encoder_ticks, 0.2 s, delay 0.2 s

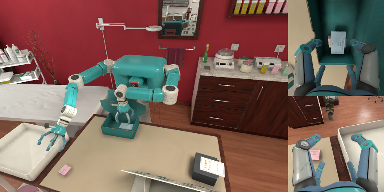R joints 82 42 -80 59 -136 48 24, 763 -288 135, 79 -16 -59, -55 -61 -57, 99, tips 0 -56 123, 56 0 123, 0 56 123, -56 0 123. L joints 88 28 -69 93 -91 94 -47, 429 24 133, 1 0 -100, -63 -77 0, 92, tips 0 53 123, 52 0 123, 0 -53 123, -53 0 123. Torso joints 395. Base. Camera 1101 408 817, -78 -28 -56, -31 95 -4
2979,2520,1133,2723,496,2597,2319,99,0,-56,123,56,0,123,0,56,123,-56,0,123,3054,2366,1266,3109,1014,3113,1515,92,0,53,123,52,0,123,0,-53,123,-53,0,123,395,0,0,2048

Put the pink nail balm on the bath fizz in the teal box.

2979,2522,1134,2729,494,2600,2323,99,0,-56,123,56,0,123,0,56,123,-56,0,123,3055,2367,1267,3116,1015,3114,1521,92,0,53,123,53,0,123,0,-53,123,-52,0,123,395,33,-5,2134
